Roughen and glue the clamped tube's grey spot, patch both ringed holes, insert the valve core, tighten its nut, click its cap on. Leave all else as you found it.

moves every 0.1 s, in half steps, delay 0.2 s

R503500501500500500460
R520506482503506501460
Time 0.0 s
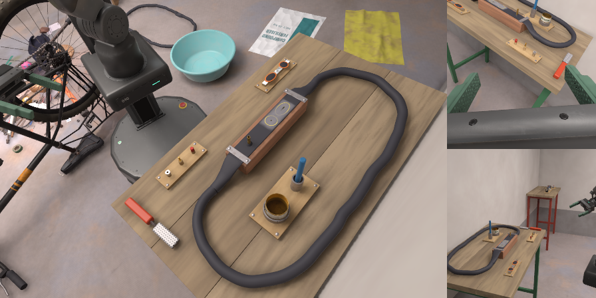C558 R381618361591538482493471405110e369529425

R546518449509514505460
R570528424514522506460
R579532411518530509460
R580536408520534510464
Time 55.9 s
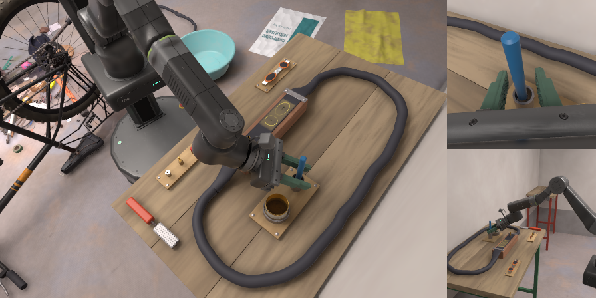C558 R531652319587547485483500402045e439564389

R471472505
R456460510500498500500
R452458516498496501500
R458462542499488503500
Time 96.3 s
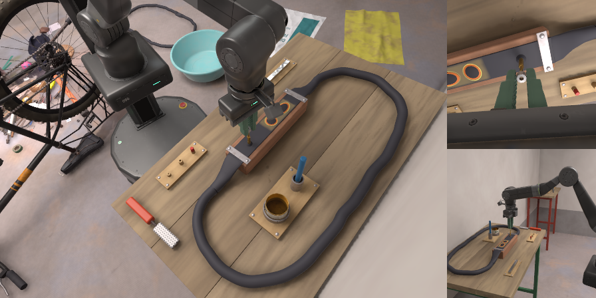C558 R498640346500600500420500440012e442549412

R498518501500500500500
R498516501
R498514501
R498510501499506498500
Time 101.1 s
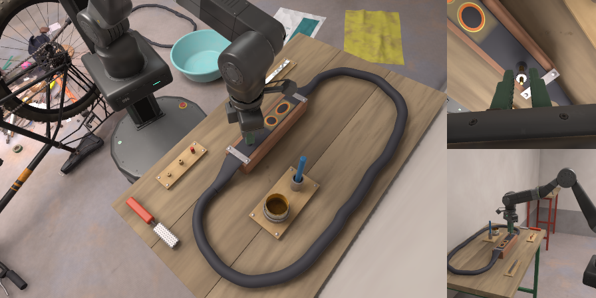C558 R498647346500600500528500404019e443551411

R498500501500386500500
R498498501500384500500
R498498501500384500500
R498498501500386500500
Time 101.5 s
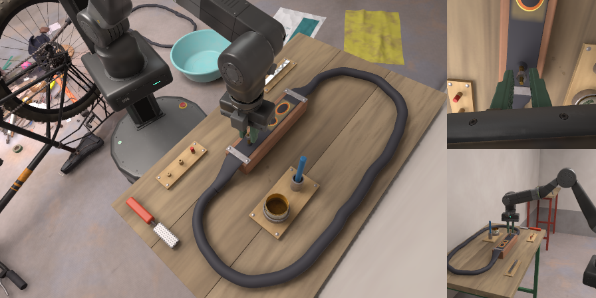C558 R498648346500600500591500458019e443551411

R498498501500386500500
R498498501500384500500
R498498501500384500500
R498498501498384501500
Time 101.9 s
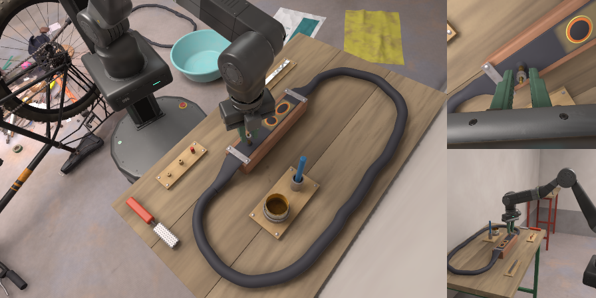C558 R498647346500600500591500541019e443551411

R498498501498386501500
R498498501500386500500
R498498501500384500500
R498500501500384500500
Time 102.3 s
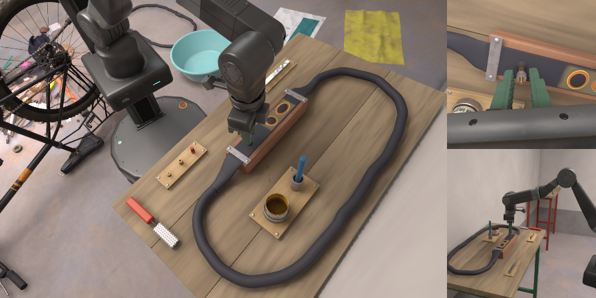C558 R498647346500600499529501596019e443551411

R498498501500384500500
R498498501500386500500
R498498501500386500500
R498498501500384500500
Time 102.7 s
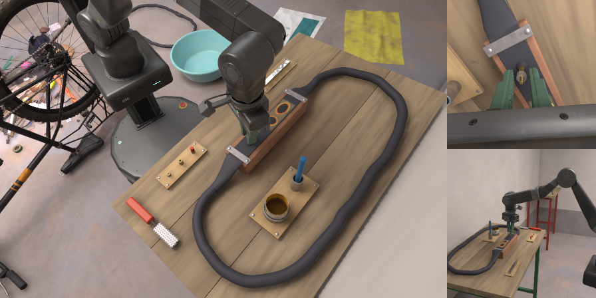C558 R499648346500600500446500584019e443551411

R498498501500384500500
R496500502500386500500
R498500501500386500500
R498498501500384500500
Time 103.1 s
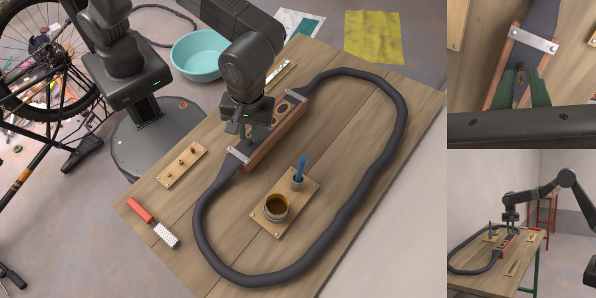C558 R499647346500600500401500515019e444551411

R498498501500410500500
R498498501499456498500
R498498501499488498500
hold
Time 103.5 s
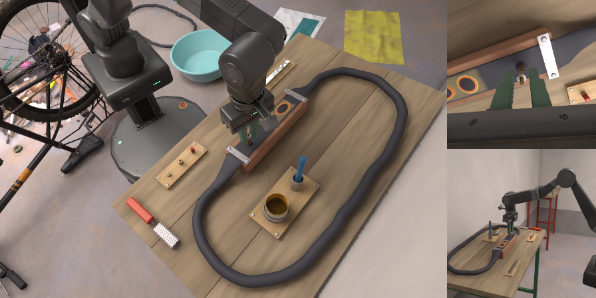C558 R498648346499600500420500441019e444551411

hold
R498498501500500500481
hold
hold
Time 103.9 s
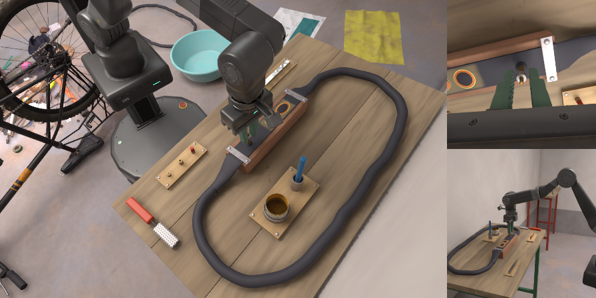C558 R498648346500600500423500436019e443551411

hold
hold
hold
R498498501500518500500
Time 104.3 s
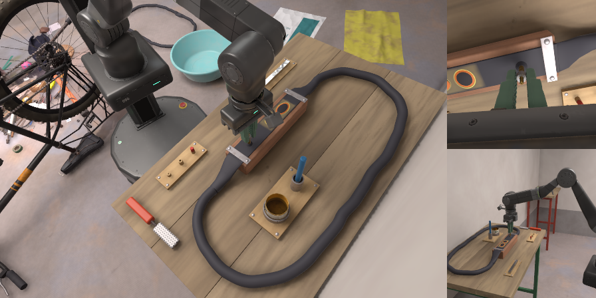C558 R498647346500600500423500436012e443551411

R498498501500550500500
R498498501500580500500
R498498501500602500500
R498498501500612500500
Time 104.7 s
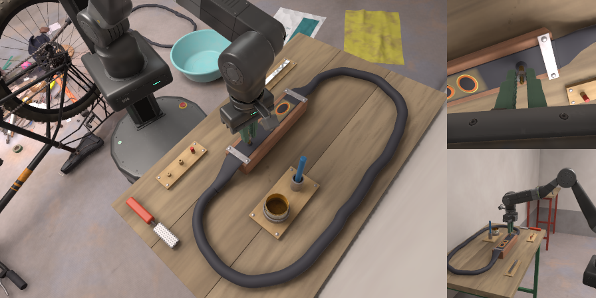C558 R498647346500600500413500450012e443551411

R498498501500614500500
R498498501499614498500
R498498501499616498500
R498500501500616500500
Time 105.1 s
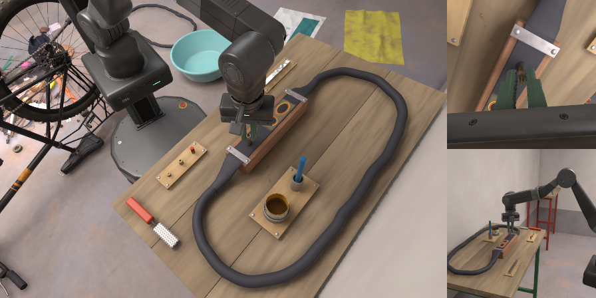C558 R498647346500600500404500527012e444551411

R498500501500616500500
R498500501500616500500
R498500501500614500500
R498500501500614500500
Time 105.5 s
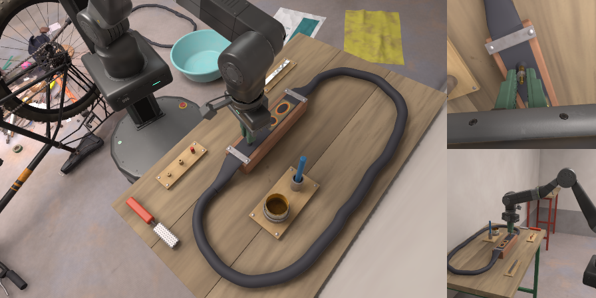C558 R498647346500600500457500590012e443551411

R498500501500616500500
R498500501500616500500
R498500501499614498500
R498500501499614498500
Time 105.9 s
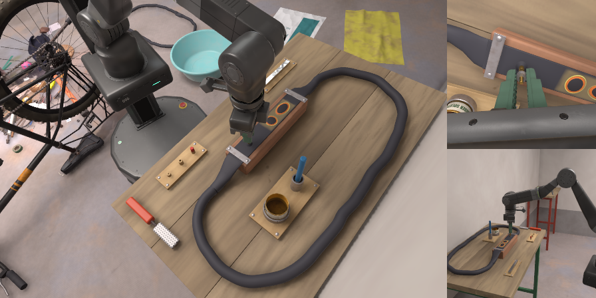C558 R498648346500600500540500592012e444551411

R498500501500616500500
R498500501500616500500
R498498501500616500500
R498498501499616498500
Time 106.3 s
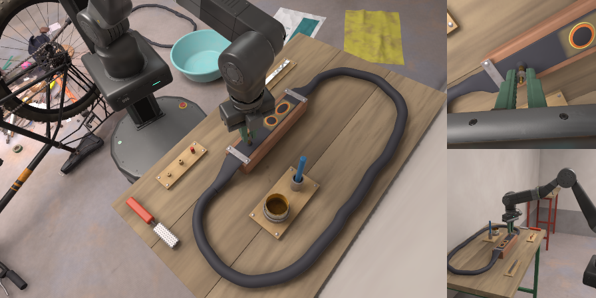C558 R498648346500600500595500530012e444551411

R498500501499614498500
R498498501500614500500
R498498501500616500500
R498498501499616498500
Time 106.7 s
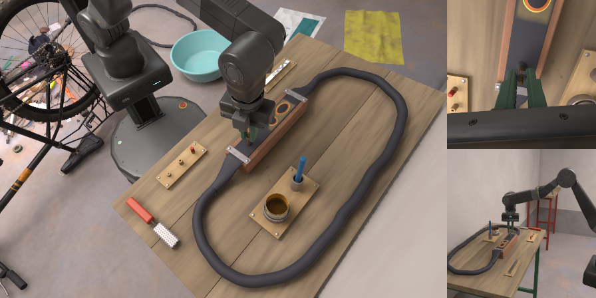C558 R498648346500600500585500448012e444551411

R498498501499616498500
R498498501500616500500
R498498501500614500500
R498498501500588500500
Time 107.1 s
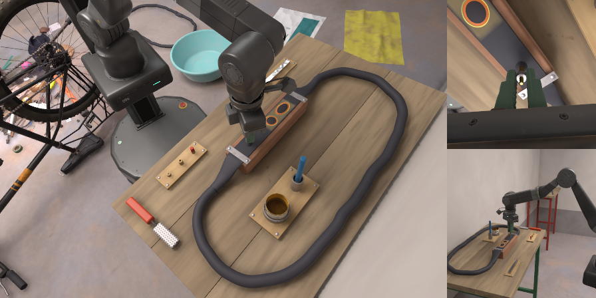C558 R498648346500600500516500401012e444551411

R498498501500544500500
hold
hold
R498498501499500498510
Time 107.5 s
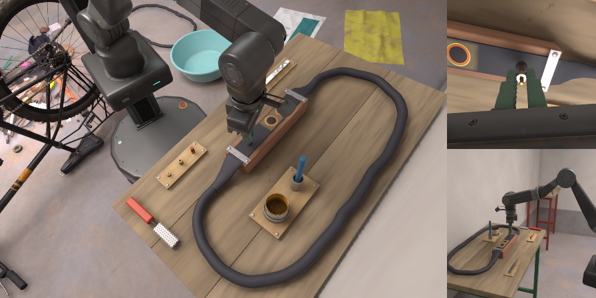C558 R498648346500600500456500410012e444551411

R498498501499500498507
hold
hold
hold
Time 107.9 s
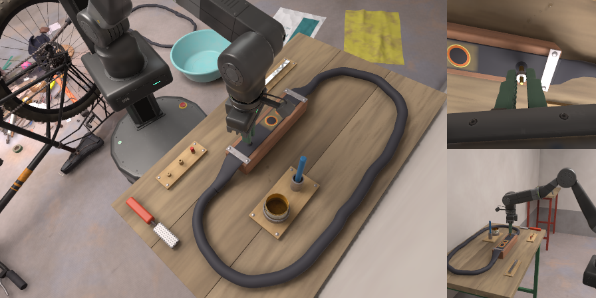C558 R498648346500600500456500410012e443551411

hold
R498500501500494500500
R498500501500468500500
R498498501500436500500
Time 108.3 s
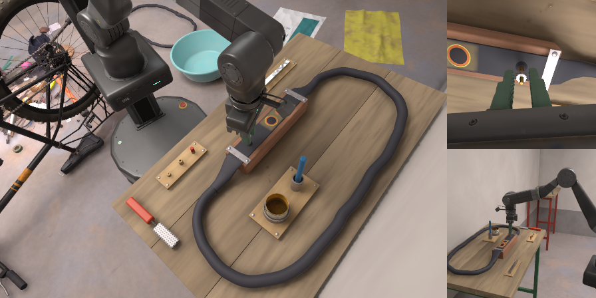C558 R498648346500600500456500410019e443551411

R498498501498408501500
R498498501498392501500
R498498501500386500500
R498498501500384500500
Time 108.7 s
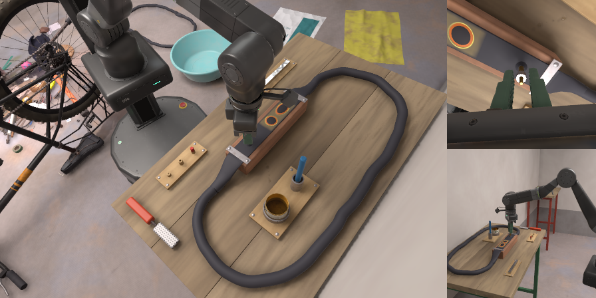C558 R498648346500600499497499400019e443551411

R498498501500384500500
R498498501501386502500
R497498499501386502500
R498500501500384500500
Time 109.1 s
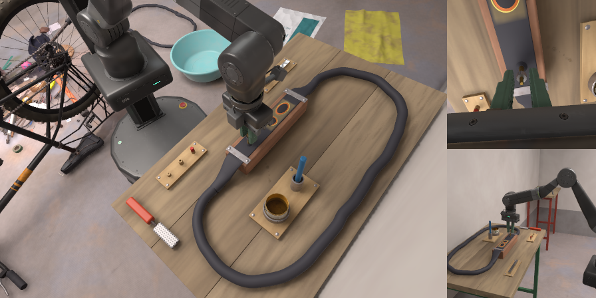C558 R498648346500600499573499432019e443551411

R498498501500384500500
R498498501500386500500
R498498501500386500500
R496498502500384500500
